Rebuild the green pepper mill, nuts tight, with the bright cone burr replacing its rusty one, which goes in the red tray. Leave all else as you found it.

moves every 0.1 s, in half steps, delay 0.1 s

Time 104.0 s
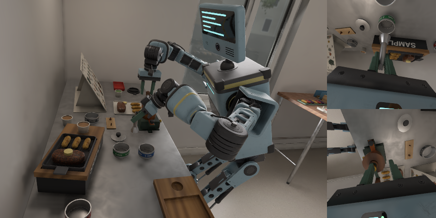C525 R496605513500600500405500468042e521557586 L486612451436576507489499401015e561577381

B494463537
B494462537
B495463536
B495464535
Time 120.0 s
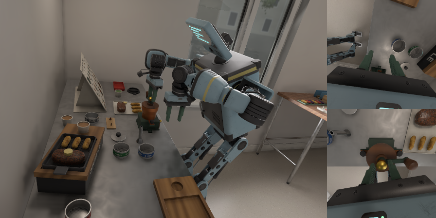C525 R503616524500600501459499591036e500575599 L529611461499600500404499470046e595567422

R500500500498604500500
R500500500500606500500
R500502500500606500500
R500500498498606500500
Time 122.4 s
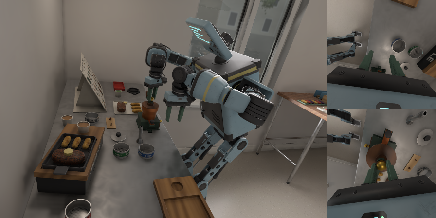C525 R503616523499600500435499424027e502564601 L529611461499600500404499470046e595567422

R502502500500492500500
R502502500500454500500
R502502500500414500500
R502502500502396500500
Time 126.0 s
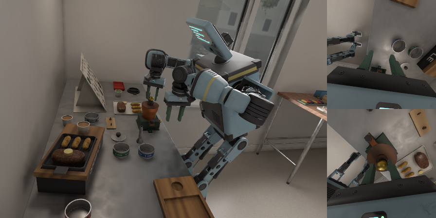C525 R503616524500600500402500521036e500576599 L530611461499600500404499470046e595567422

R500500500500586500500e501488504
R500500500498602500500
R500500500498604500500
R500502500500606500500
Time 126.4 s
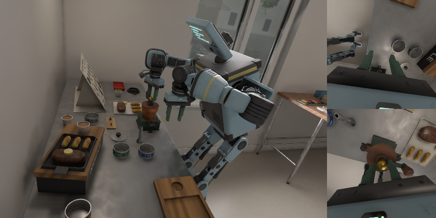C525 R503616524500600500434500575036e500575599 L529611461499600500404499470046e596567422

R500500500500606500500
R500498500498606500500
R500498500498604500500
R500500500498604500500
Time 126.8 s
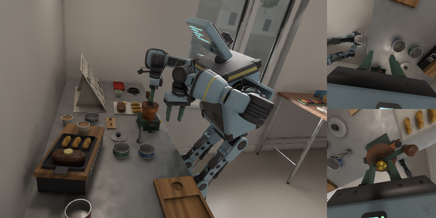C525 R503616524500600500508500600036e500574600 L529611461499600500404500470046e596567422

R500500500498606500500e501486504
R500500500500606500500
R500500500500606500500
R500502500498606500500
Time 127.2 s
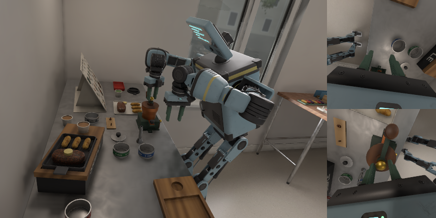C525 R503616524500600500577500564036e500572600 L529611461499600500404499470046e596567422

R498500500498604500500
R500500500498604500500
R500500500498606500500
R500500500498606500500
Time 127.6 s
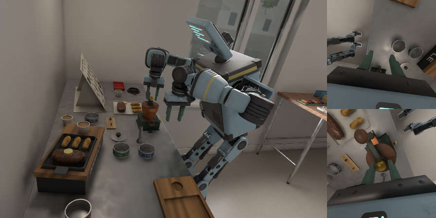C525 R503616523500600499599500490036e500571600 L529611461499600500404500471046e596567422

R500500500500606500500e502486500
R500500500500604500500
R500498500498604500500
R500498500498606500500
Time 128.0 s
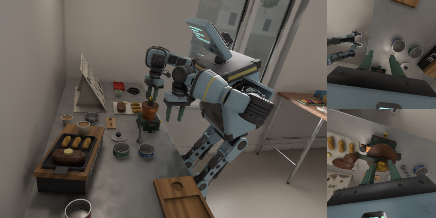C525 R503616523500600500562500422036e501569601 L529611461499600500404499471046e595567422

R500500502498606500500
R500500500500606500500e504484503
R500500500500606498500
R500500500498604500500
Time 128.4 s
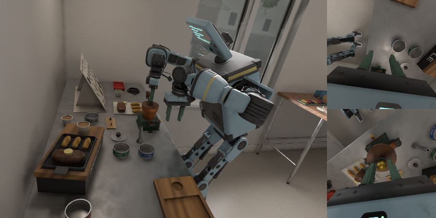C525 R503616524499600500487500401036e501566601 L529611461499600500404499470046e596567422

R500500500498596500464
R498500500500562500500
hold
R500500502500504500500
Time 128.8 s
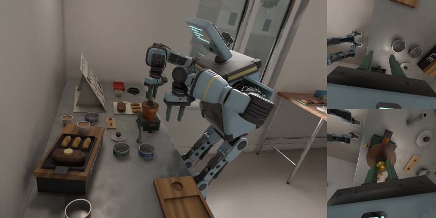C525 R503616523499600500436500424027e502564601 L529611461499600500404499470046e596567422

hold
hold
R500500502500492500500
R500500502500454500500
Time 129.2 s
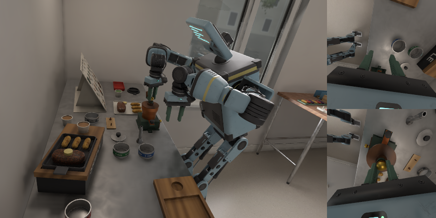C525 R503616523499600500435499424026e502564601 L529611461499600500404499470046e596567422

R500500502502414500500
R500500502502396500500
R500500502502394500500
R500500500502394500500
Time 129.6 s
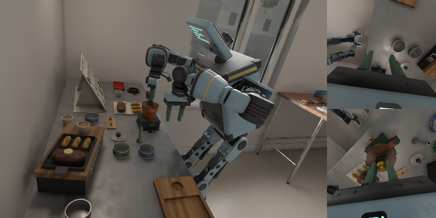C525 R503616523500600499493499400026e501566601 L529611461499600500404499471046e596567422

R500500500502394500500
R500500500502394500500e500502500
R500500500502394500500
R500502500502394502500
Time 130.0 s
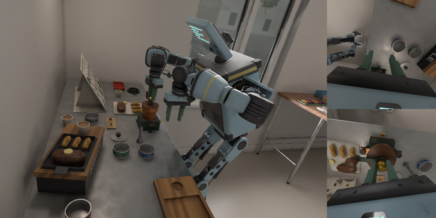C525 R503616524500600499567499425026e501568601 L529611461499600500404499471046e595567422

R502502498502392502500
R502500498502392500500
R502500498502394500500
R502500498502394502500
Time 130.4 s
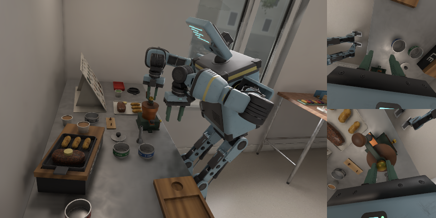C525 R503616524501600500600499497026e500570601 L529611461500600500404500471046e595567422

R502500498502394502500
R504500499502392500500
R504500499500392500500
R504500499500392500500
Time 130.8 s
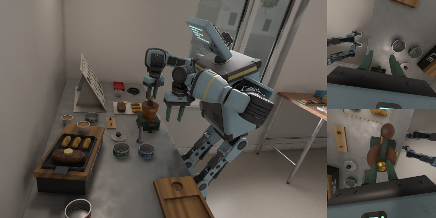C525 R503616524500600500572500570026e500572600 L529611461500600500404500470046e596567422

R504500499502394500500
R504500499502394500500
R506500499502392500500
R506500501502392498500
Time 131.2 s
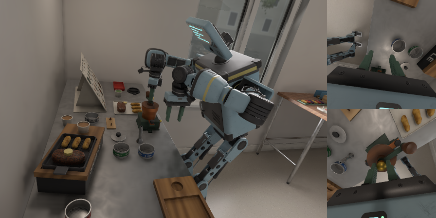C525 R503616524500600500499500600026e500574600 L529611461499600500404500470046e596567422

R506500501502392498500
R506500501502392498500
R506500501502394500500
R504500501502394500500
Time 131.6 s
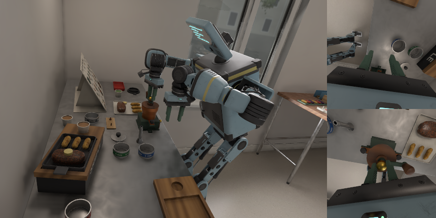C525 R503616523500600500427500568026e500575599 L529611461499600500404500470046e596567422

R504500501504400501500
R504500503504438501500
R504500503502478500500
hold
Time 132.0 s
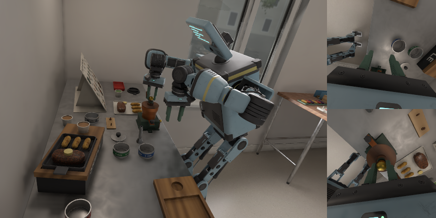C525 R503616523500600500402500518026e500576599 L529611461499600500404500470046e596567422

hold
R504500501502500500510
hold
R502500500500506500500
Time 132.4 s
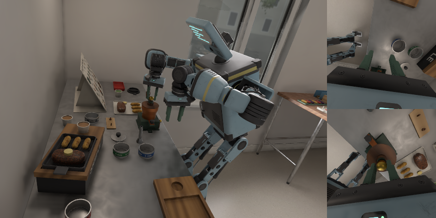C525 R503616523500600500401500517036e500576599 L529611461499600500404500471046e596567422

R500500500500518500500
R500500500500552500500
R500500500500586500500e500492500
R500500500498602500500
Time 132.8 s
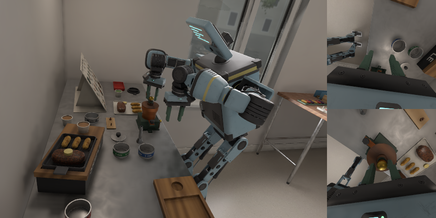C525 R503616524500600501410499544036e500576599 L529611461499600500404499471046e596567422

R500500500498606500500
R500500500498606500500
R500500500500606500500
R500500500500604500500e502488502
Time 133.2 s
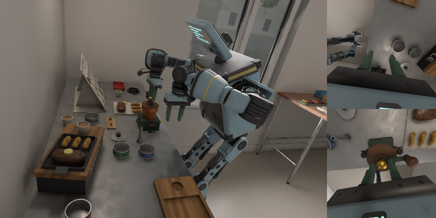C525 R503616524500600500468500595036e500575599 L529611461499600500404499471046e595567422

R500500500498604500500
R500500500498606500500
R500502500498606500500
R500500500498606500500
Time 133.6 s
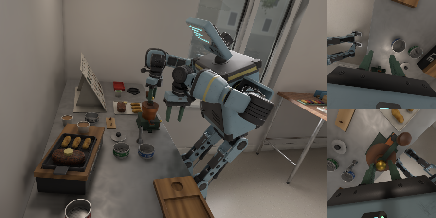C525 R503616524500600500546500589036e500573600 L529611461499600500404499470046e595567422

R500500500498606500500
R500500500498604500500e501488504
R500500500498604500500
R500498500500606500500
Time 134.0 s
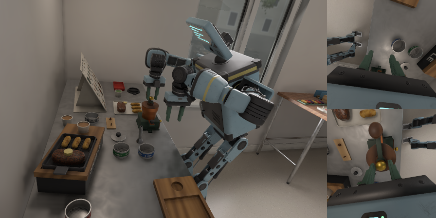C525 R503616524500600499595500530036e500572600 L529611461499600500404499470046e596567422

R500500500500606498500
R500500500498606500500
R500500500498606500500
R500500500498606500500e502486502
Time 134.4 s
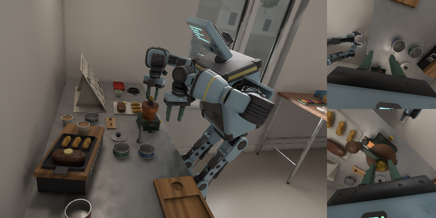C525 R503616523500600499588500452036e501570601 L529611461499600500404500470046e596567422

R498500500500604500500
R500498500500604500500
R500498500498606500500
R500500502498606500500
